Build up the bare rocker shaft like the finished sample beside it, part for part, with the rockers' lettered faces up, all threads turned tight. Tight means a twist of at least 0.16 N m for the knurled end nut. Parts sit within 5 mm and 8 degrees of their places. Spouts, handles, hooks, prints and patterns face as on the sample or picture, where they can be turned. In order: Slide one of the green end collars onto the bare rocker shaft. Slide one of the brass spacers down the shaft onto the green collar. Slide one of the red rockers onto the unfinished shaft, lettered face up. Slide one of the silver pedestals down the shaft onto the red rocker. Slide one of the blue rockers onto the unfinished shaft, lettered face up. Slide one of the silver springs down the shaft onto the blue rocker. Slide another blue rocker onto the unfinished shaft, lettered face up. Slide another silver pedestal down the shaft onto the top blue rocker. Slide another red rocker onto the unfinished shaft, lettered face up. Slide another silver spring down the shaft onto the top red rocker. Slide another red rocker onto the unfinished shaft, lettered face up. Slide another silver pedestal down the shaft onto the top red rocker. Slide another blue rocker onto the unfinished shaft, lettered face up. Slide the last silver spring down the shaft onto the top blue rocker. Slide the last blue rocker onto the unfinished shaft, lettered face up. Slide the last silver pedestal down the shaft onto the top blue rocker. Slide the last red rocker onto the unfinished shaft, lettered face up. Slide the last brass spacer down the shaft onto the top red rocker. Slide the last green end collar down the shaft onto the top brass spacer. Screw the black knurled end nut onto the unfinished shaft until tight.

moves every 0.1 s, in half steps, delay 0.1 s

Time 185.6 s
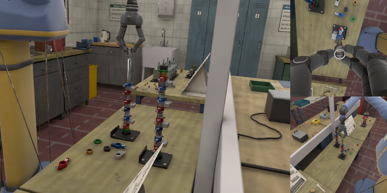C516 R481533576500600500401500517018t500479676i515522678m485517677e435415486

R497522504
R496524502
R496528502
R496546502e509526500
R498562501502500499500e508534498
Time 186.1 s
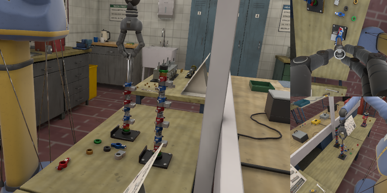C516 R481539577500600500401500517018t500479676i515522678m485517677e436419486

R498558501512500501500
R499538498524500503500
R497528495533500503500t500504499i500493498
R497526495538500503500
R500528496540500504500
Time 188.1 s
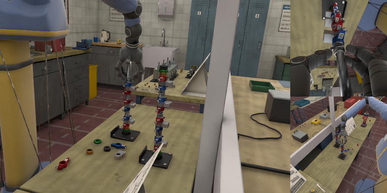C516 R481567575494588547402486514028t500474677i515526678m485522677e414444468

Rt500497500m500504500
Rm500502500
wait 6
R499498503
hold
hold
hold
R494486483497490499500
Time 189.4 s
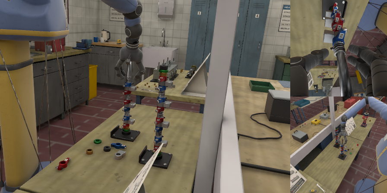C516 R481568575494588547402486514045t500465677i515533678m485533678e414444468

R489478461495480498500
R479488432490468498500
R470510414485456497500e492504497
R466534407481444494500
R465552410482438491500t500501500i500499500m500499500
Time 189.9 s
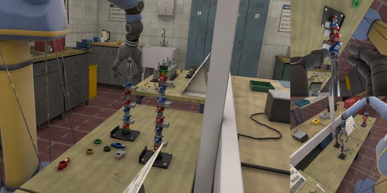C516 R477566562487591539401489493046t500465677i515533678m485533678e411442466

R471564421481434489500t500504499i500496499m500497499e517522507
R473574433482432487500t500501500i500499500m500499500e519532511
R477586446483430484500t500501500e526528511
R483594457486432482500e529524512
R491600473488432481500
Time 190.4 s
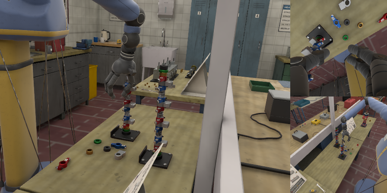C516 R471582543481597517417493444042t500467676i515531678m485532678e415447468

R494606483489432479500
R498610496494432479500
R502614504496434479500e531546520
R506612512500440482500e536548527
R507604519502448486500
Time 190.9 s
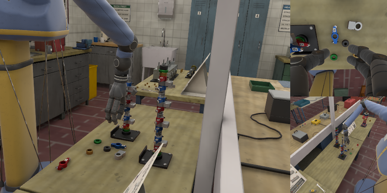C516 R470614537494600500470498405042t500467677i515532678m485532678e424457473

R506588517503460492500e519558520
R504566512500474496500e506558512
R501534506501488497500e497536504
R497508504501496497500e495512498
Re494504496
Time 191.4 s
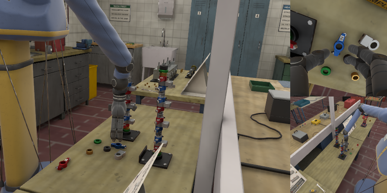C516 R472635540499600500501500400042t500467677i515532678m485532678e429469478

hold
hold
R498518501i500499500e497524504
R496538502500502500500t500503499i500497499m500497499e493542504
R496544500t500502500i500498500m500497500e494544505
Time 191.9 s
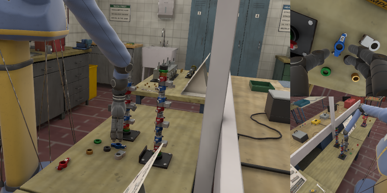C516 R472636540500600500501500400042t500467677i515532678m485532678e428471478

R498534501t500503499i500497499
R498522501t500500501i500499500
R497514504
R499504503i500501500
hold
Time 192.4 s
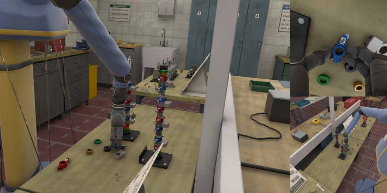C516 R472645540500600500500500400038t500469677i515529678m485529678e428478480

Rt500505500i500497500m500496500
Rt500513499i500489500m500488500
Rt500513499m500488500
Rt500511500i500489500m500488500
Rt500502499i500498499m500501499
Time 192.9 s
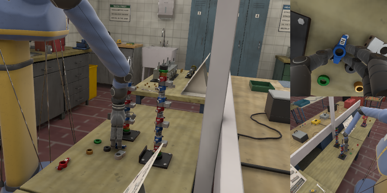C516 R472645540500600500500500400023t500477677i515524679m485520678e428478480

Rt500505497i500495497m500501498
Rt500509495i500492496m500498497
Rt500508496i500492497
Rt500509497i500490497m500495499
Ri500489497
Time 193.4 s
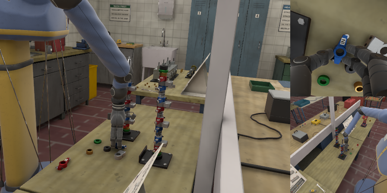C516 R472645540500600500500500400021t500479676i515525678m485519677e428478480

hold
R498496501t500507498i500491498m500497500
R498490501t500506498i500492498m500499500
R498480501
R497462499500504500500m500498499
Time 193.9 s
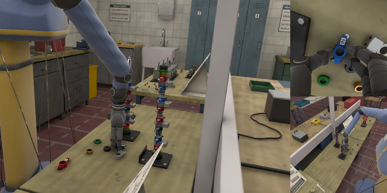C516 R472645540500600500500500400021t500478676i515525678m485518677e428478479

R496444497500508500500
R492418493500518500500
R488396490500528500500t500507498i500491497
R486382494498536501500t500508497i500490497m500497499e454444463
R483378497498540501500t500509497i500489497m500496499e454448467
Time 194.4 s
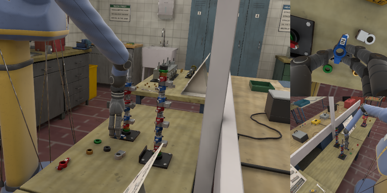C516 R470627538500600500487500401021t500478676i515525678m485518677e420469472

R487374505498546501500e455448469
R485376510501548502500e455456473
R487376518501550502500e462460479
R487376522499554503500e471462483
R487378531499556503500e485466492
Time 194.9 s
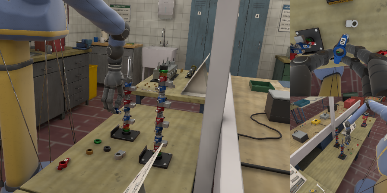C516 R467595539501600501449501414020t500478676i515524678m485518677e407456464

R490382539499554503500e495466496
R492382547499554503500
R495382552499554503500
R500388558499552503500e529460512
R506388564499552503500e541454519
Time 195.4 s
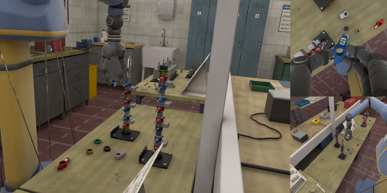C516 R464567547501600500416501445020t500478676i515524678m485518677e407447464

R510394573499550503500e555452528
R518402579499546503500e563450535
R528416582498540501500
R535430583500534500500
R535456572501526502500e565460548
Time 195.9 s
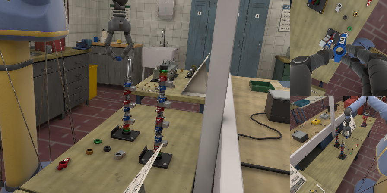C516 R467541564501600500401501487020t500478676i515524678m485517677e422434473

R525482554501516502500e547458539
R513494529500508500500e522472520
hold
hold
R496496502
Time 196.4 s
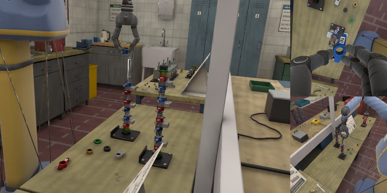C516 R474533578500600500400500505020t500478676i515524678m485517677e434425482

R500498504
R515498503500504500500e498486501
R530498501500508500500e501474506
R529498499500508500500e502474508
R518502500e500482504
